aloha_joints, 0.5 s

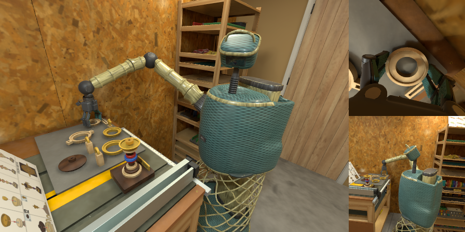R joints 135 41 31 88 -55 -70 62, 811 -398 911, 0 0 -100, -63 -78 0, 90. Torso joints 474. Base. Camera 658 668 1401, -34 -84 -41, -93 36 4
[2.364, 0.714, 0.541, 1.538, -0.952, -1.219, 1.085, 0.81, 0.474, 0.000, 0.000, 0.000]

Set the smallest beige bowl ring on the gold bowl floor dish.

[2.380, 0.709, 0.541, 1.538, -0.941, -1.232, 1.084, 0.72, 0.474, 0.000, 0.000, 0.000]
